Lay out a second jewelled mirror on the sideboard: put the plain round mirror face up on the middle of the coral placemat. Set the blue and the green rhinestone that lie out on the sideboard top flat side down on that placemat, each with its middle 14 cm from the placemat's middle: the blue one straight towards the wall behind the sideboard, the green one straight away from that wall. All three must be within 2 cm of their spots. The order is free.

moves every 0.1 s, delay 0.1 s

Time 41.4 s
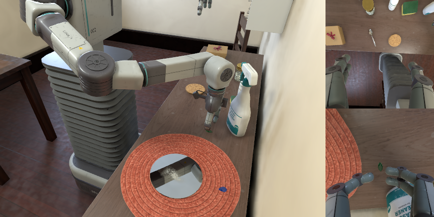C537 R548638410500600500544500590023t500479630i512519631m488520631e453571389 L548556519500600500462500408126t500575645i512426647m488426647e523536600

R498499499
hold
hold
hold
R499506501500499500500
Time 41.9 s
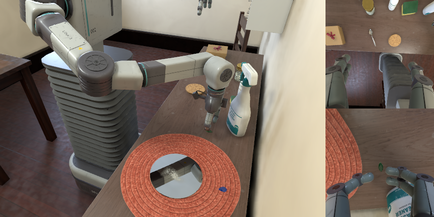C537 R548638409500600500544500590023t500479630i512519631m488520631e453571389 L548556519500600500462500408126t500575645i512426647m488426647e523536600

R499514502500498500500
R499518502500497500500
R500516501
R499513500500499500500
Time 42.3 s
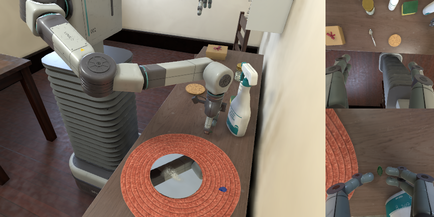C537 R548644410500600500541500591023t500479630i512519631m488520631e453573391 L548556519500600500462500408126t500575645i512426647m488426647e523536600

R498508500
R498504500
R499500500
Ri500501500
